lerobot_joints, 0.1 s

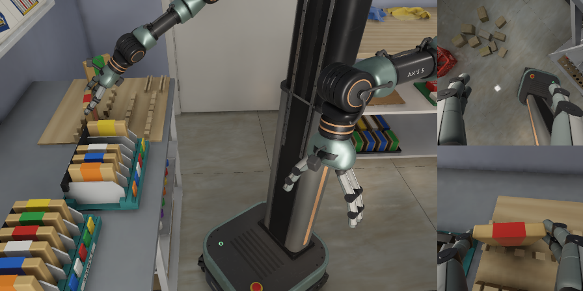R joints -19 29 83 -2 -25 133, 432 -484 125, 66 -26 -71, -37 -93 0, 108, tips 0 -64 146, 12 61 147, -12 61 147. L joints -49 17 136 0 -80 116, 203 308 222, 16 16 -98, 21 -97 -12, 126, tips 0 75 145, 12 -74 147, -12 -74 147. Torso joints 935. Base. Camera 621 559 741, -43 -63 -65, -82 57 0
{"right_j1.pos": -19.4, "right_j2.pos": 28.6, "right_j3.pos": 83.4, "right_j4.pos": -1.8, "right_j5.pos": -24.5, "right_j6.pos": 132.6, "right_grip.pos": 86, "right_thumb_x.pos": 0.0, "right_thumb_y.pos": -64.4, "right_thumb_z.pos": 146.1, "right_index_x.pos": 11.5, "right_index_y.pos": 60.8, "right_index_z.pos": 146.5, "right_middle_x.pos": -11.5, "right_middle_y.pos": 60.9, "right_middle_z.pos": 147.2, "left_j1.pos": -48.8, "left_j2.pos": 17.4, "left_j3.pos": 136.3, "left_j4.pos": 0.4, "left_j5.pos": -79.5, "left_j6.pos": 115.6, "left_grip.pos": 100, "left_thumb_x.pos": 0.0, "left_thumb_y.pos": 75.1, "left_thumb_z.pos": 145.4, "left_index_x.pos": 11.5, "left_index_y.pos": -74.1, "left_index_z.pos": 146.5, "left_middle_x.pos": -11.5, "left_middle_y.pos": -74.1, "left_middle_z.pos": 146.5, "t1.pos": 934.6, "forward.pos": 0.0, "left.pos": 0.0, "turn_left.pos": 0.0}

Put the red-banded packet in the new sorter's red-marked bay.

{"right_j1.pos": -21.2, "right_j2.pos": 30.7, "right_j3.pos": 87.7, "right_j4.pos": -1.0, "right_j5.pos": -27.4, "right_j6.pos": 134.1, "right_grip.pos": 74, "right_thumb_x.pos": 0.0, "right_thumb_y.pos": -53.5, "right_thumb_z.pos": 148.0, "right_index_x.pos": 11.5, "right_index_y.pos": 50.7, "right_index_z.pos": 147.7, "right_middle_x.pos": -11.5, "right_middle_y.pos": 52.5, "right_middle_z.pos": 148.3, "left_j1.pos": -48.8, "left_j2.pos": 17.4, "left_j3.pos": 136.3, "left_j4.pos": 0.4, "left_j5.pos": -79.5, "left_j6.pos": 115.6, "left_grip.pos": 100, "left_thumb_x.pos": 0.0, "left_thumb_y.pos": 75.1, "left_thumb_z.pos": 145.4, "left_index_x.pos": 11.5, "left_index_y.pos": -74.1, "left_index_z.pos": 146.5, "left_middle_x.pos": -11.5, "left_middle_y.pos": -74.1, "left_middle_z.pos": 146.5, "t1.pos": 934.7, "forward.pos": 0.0, "left.pos": 0.0, "turn_left.pos": 0.0}
